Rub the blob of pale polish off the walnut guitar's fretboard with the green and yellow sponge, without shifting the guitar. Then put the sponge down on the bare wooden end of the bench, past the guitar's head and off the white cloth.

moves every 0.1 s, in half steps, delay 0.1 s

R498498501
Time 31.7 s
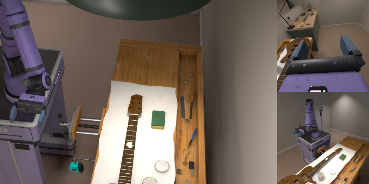C545 R407776487492507401401492508094e376692591

R505502506
R516508515502500499500
R532516527505500497500
R551526538508500498500
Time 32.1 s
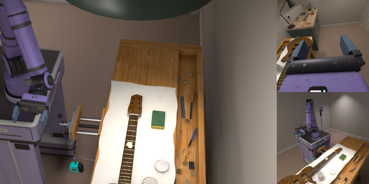C545 R410778489492508401401493508094e377692591

R566534546508500498500
R576538553510500498500
R579540556512500497500
R579540556512500497500
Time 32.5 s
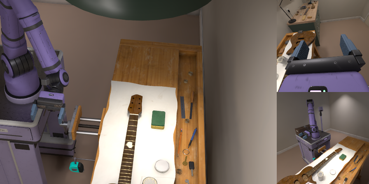C545 R425786499492516402400493507094e383693588

R579542556512500497500
R577540557511500499500
R580542558511500499500
R578540554512500497500
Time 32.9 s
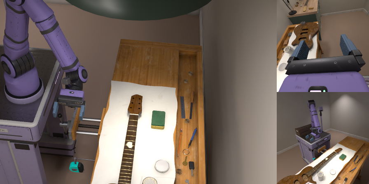C545 R443795511492524403400494507094e394696584

R579540556512500497500
R577540557512500497500e559526479
R580542558512500497500
R578540554510502498500
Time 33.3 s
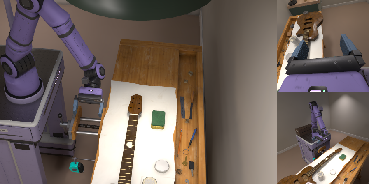C545 R460805524492533406400496507094e407700580

R578540554510500498500
R577540557512500497500
R577540557512500497500
R580542558512500497500
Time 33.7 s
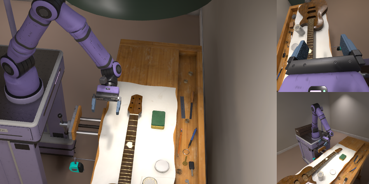C545 R478814536492540409400497507094e421707578

R579542556512500497500e564544490
R576540555511500499500e560546492
R578540554511500499500e563548497
R579540556512500497500e561548502
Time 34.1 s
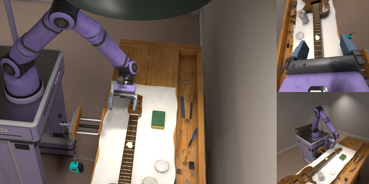C545 R496823548492548413400497507094e435717576

R580540558512500497500e560550505
R577540557512500497500e559552508
R579540556512500497500e557556509
R579540556510500498500e556558511
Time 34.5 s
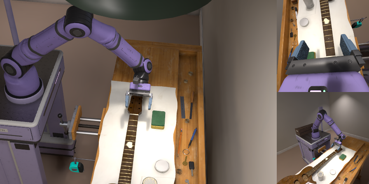C545 R513833560493556417400499508094e448728577

R576540555510500498500e555560514
R575540556512500497500e551562516
R563532545509500496500
R544522532505500497500
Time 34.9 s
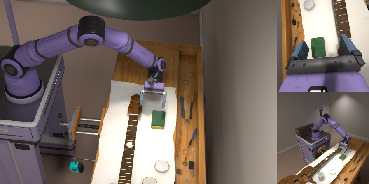C545 R531842572493562422400500509094e460741580

R524510518504500498500
R511504508
hold
R501498502
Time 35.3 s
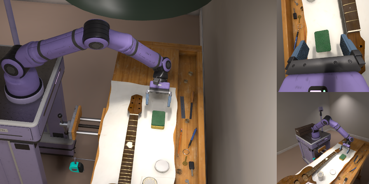C545 R536844576493564424400500509094e464747583

hold
hold
hold
hold
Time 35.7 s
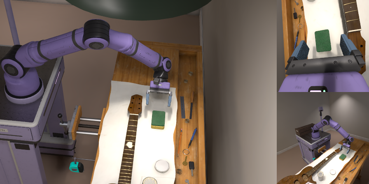C545 R536844576494564424400500509094e465747583

R496496502
R496494500
hold
hold
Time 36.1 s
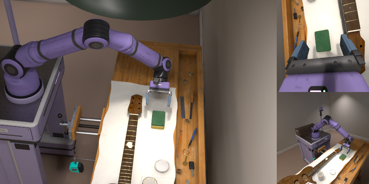C545 R536844576494564424400500509094e464746583

R497500499
R500518487
R503538472500500500496
R502556466
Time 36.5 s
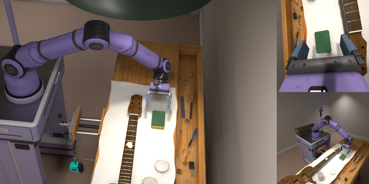C545 R536847574494564424400500509094e465747582

R500564471500500500496e520546482
R499558483
R498542492
R498524496
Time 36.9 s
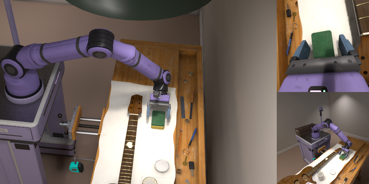C545 R536860569493564424400500509086e469756579

hold
hold
R498496501500500500460
R498496501500500500460
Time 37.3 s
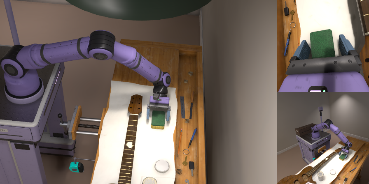C545 R536862568493564424400500509086e470758579

R498498501500500500466
hold
hold
hold
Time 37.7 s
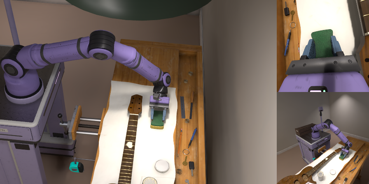C545 R536862568493564424400500509046e470758579

R497470499500494500500
R496440497500486500500
R497414493500480500500e460432490
R494408487500474500500e449426484
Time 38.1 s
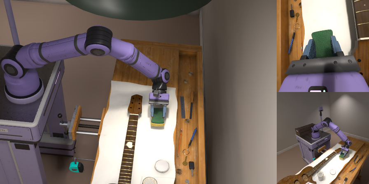C545 R536854567499564423400500502045e467752579

R488426479500470500500
R483450473500466500500
R478470466500464500500
R474484464502466499500
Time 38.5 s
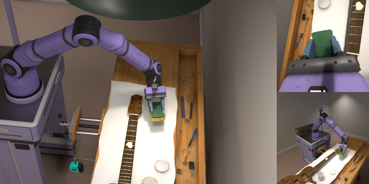C545 R534840562517564425402500478045e456737575

R473494462502466499500
R473498462500464500500
R473500462500464500500e460476466
R473500462500464500500
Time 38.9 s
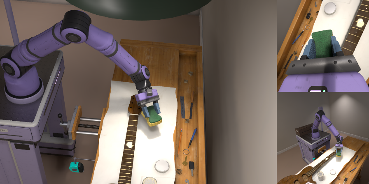C545 R528839554536564432412500453045e446729570

R471500463500464500500
R472500464500464500500
R471500463501466497500
R471502463501466497500
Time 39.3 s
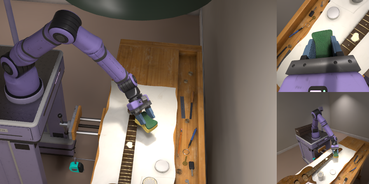C545 R523840545553564445428500431045e437724563

R472502464500464500500
R472500464500464500500
R471500463500464500500e443506430
R470502465500464500500e434516416
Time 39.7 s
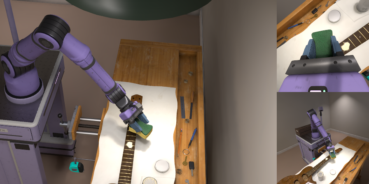C545 R517840537566564461449500414045e427722552

R471500467502466499500e426526409
R471500467502468499500e414538397
R471500467500466500500e400558386
R472500469499466498500e396566392
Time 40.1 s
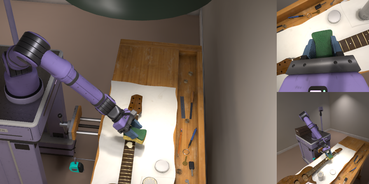C545 R511841530573565479472500404045e411728532

R476498472499474498500e416556420
R484496481501482497500e444538451
R492498493502488499500e470522474
R494498496e484514485
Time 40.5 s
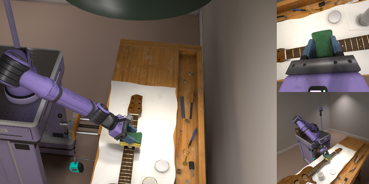C545 R507841524576564492490500401045e394738515

hold
hold
hold
hold
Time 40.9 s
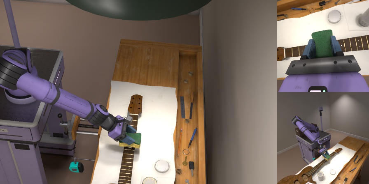C545 R506842524576564493491500400045e391740513

R499498503
hold
R500498504
hold
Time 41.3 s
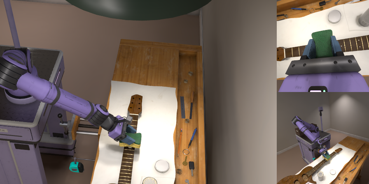C545 R506842524576564493491500400045e391740513

hold
R497496504
hold
R496502502
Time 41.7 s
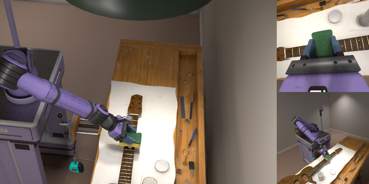C545 R506842524576564493491500400045e392740513

R496516502e495526480
R494526501e493540470
R494526501e492540473
R494518496e490532478
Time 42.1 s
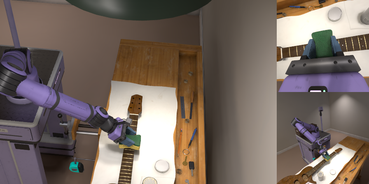C545 R506846524576564493491500400045e391745510

R494508478e483526482
R495502476e482520484
R498498505e490518487
R503498539e501520488
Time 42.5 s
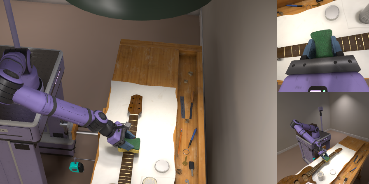C545 R505848520576564493491501400046e388750506

R503498554e506524489
R500498538e500524487
R496498495e484524485
R494498459e473522484
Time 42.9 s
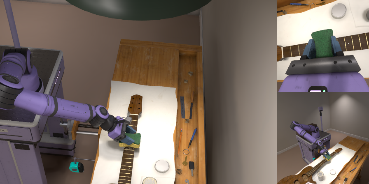C545 R506848528576564493491500400046e388755503

R493498443e473514489
R495498465e484506494
R498498510e501506497
R503498549e514508498
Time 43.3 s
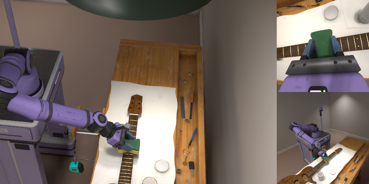C545 R505848519576564493491501400046e383758501

R506498564e522510499
R503498545e515508499
R497498495e497500499
R494498454e483494501
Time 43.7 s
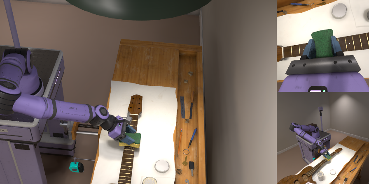C545 R506848528576564493491500400046e386760501

R492498435e478490501
R492498455
R497498508
R503498554
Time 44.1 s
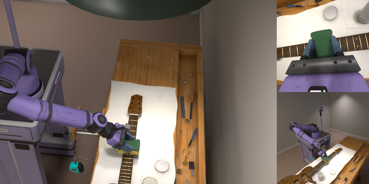C545 R505848519576564493491501400046e382758501

R505498573
R505496553
R499498498
R492498451
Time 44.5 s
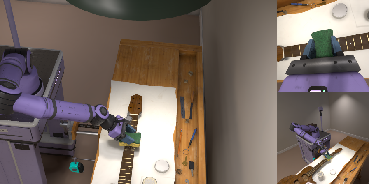C545 R506848529576564493491500400046e386760501

R489498430
R492498451
R500498509
R505498562
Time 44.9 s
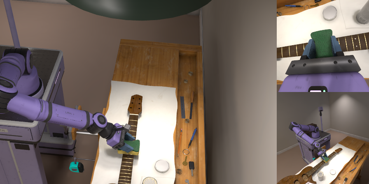C545 R505848518576564493491501400046e382758501

R508498583e524516495
R504496556e516512497
R497498493e496500500
R491498442500498500500e480492500
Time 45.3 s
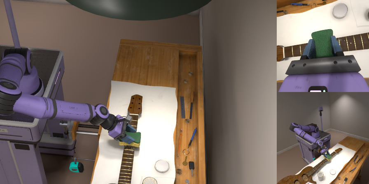C545 R506848529576564493491500400046e386760501

R490498421
R493498443
R500498513
R505498568
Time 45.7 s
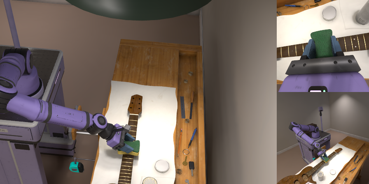C545 R505848517576564494492500400046e382758501

R507498591
R505496566
R497498495
R491498434
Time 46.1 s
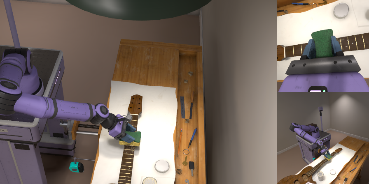C545 R506848531576564493491500400046e386760501

R488498408
R491498438
R498498510
R507498576
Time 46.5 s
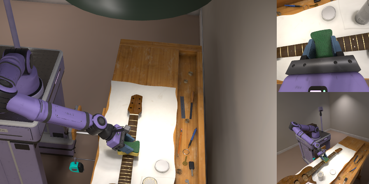C545 R505848516576564494492500400046e382757501

R510498601e531522495
R506498588e529520495
R501498550
R500496518
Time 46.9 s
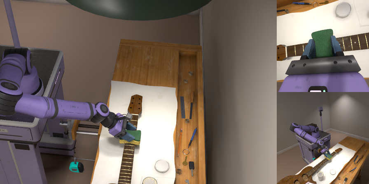C545 R506848534576564493491500400046e387761501

hold
hold
hold
hold
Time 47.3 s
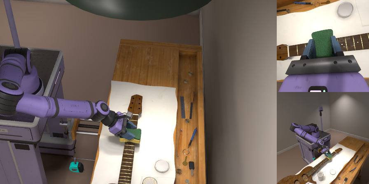C545 R506848535576564493491500400046e388761501

R494500459
R491500414
R488498393
R488498408
